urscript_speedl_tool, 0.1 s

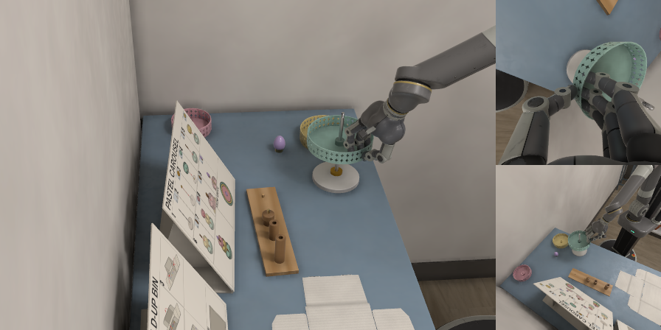R 321 1094 1491, -26 91 32, -58 -41 71, 0, tips 0 -13 175, 30 15 178, 0 8 177, -30 13 179. Base. Camera 1245, 1 61 79, 100 -1 0

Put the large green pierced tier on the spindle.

speedl(in_tool([-0.001, -0.067, 0.149, 0.00, 0.00, 0.00]), a=5)
rq_move(255)
set_thumb([0.000, 0.000, 0.000])
set_index([0.000, 0.000, 0.000])
set_middle([0.000, 0.000, 0.000])
set_ring([0.000, 0.000, 0.000])
set_base([0.000, 0.000, 0.00])
